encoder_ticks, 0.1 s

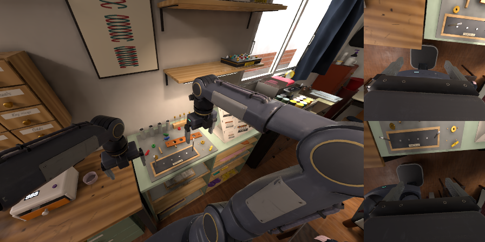R joints 15 -6 18 98 -18 88 3, 338 -289 351, 0 0 -100, 0 -100 0, 110. L joints -39 23 -1 96 -16 74 44, 377 21 276, 0 0 -100, 0 -100 0, 110. Torso joints 533. Base. Camera 46 -41 738, 68 -37 -63, -48 -88 0
2217,1979,2249,3169,1841,3054,2086,110,1602,2308,2036,3145,1868,2891,2553,110,533,0,0,2048

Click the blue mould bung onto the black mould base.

2217,1980,2249,3168,1841,3054,2087,110,1602,2308,2035,3146,1868,2890,2553,110,533,-6,-38,2118
